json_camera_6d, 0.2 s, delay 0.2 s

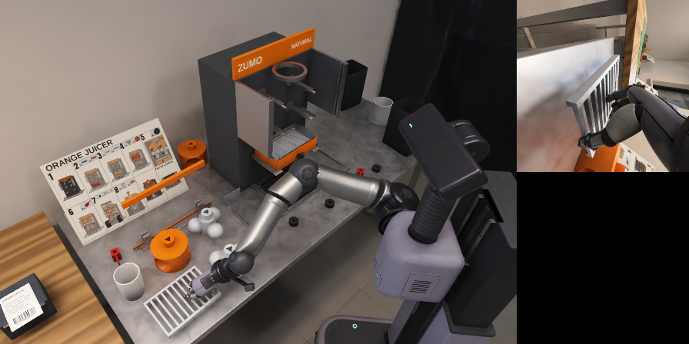R -180 344 1123, -39 26 88, -74 48 -47, 49, tips 13 -2 104, 13 82 106, 5 37 56, -8 34 50. Base. Camera 1775, 0 -74 -68
{"arm": {"position": [-0.180, 0.344, 1.123], "rotation": [0.549, 0.836, -0.003, -0.737, 0.482, -0.474], "gripper": 0.049, "thumb": [0.013, -0.002, 0.104], "index": [0.013, 0.082, 0.106], "middle": [0.005, 0.037, 0.056], "ring": [-0.008, 0.034, 0.050]}, "base": [0.000, 0.000, 0.000]}

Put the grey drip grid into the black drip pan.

{"arm": {"position": [-0.180, 0.328, 1.110], "rotation": [0.548, 0.836, -0.003, -0.737, 0.482, -0.474], "gripper": 0.034, "thumb": [0.014, 0.024, 0.104], "index": [0.013, 0.059, 0.107], "middle": [0.005, 0.037, 0.054], "ring": [-0.008, 0.034, 0.048]}, "base": [0.000, 0.000, 0.000]}
